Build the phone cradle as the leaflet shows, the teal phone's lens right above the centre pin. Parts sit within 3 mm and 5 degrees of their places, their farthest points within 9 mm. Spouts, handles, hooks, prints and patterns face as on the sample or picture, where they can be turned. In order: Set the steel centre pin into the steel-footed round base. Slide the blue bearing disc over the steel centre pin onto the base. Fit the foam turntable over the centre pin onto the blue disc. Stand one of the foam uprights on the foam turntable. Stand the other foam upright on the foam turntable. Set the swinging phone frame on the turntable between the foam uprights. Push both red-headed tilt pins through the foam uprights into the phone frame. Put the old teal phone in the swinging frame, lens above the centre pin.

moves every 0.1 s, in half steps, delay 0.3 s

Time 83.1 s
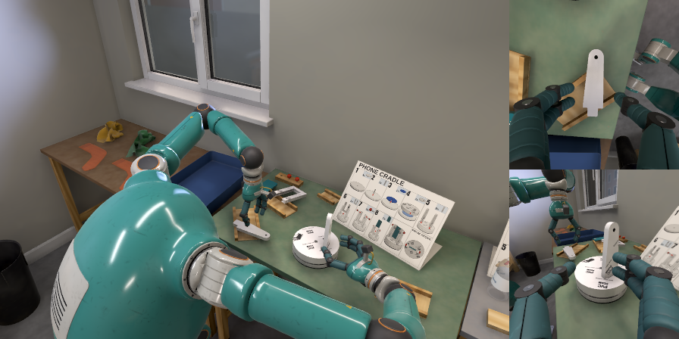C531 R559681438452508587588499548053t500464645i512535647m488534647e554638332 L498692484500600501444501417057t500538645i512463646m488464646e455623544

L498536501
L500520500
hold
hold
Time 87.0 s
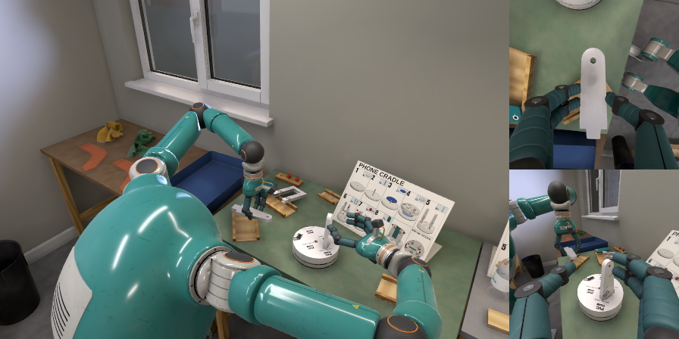C531 R561659437449508585586498552053t500464645i512535647m488534647e557629326 L499685482501600501448501414031t500523645i512476646m488475646e451619538

B498468526
B498467527
B498465528
B498463530
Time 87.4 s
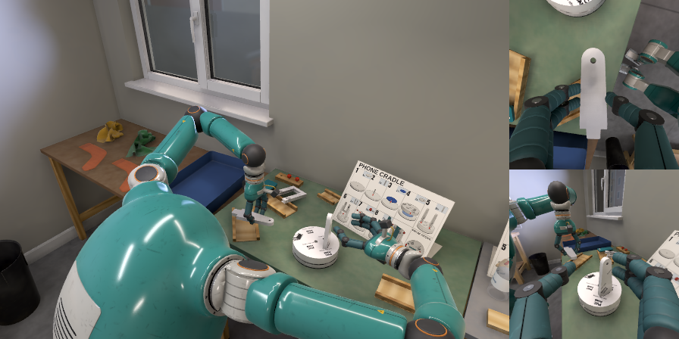C531 R565659435443508582582498557053t500464645i512535647m488534647e568629325 L500685476501600501454501411031t500523645i512476646m488475646e449619530

B497462531
B497462531
B498461532
B498460532
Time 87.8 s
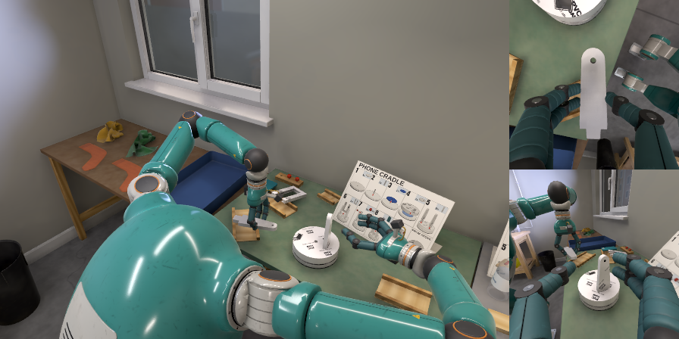C531 R571659434436508577577498564053t500464645i512535647m488534647e583629324 L502685469501600501462501408031t500523645i512476646m488475646e447619518

B498460532
B498461532
B498462532
B498462531
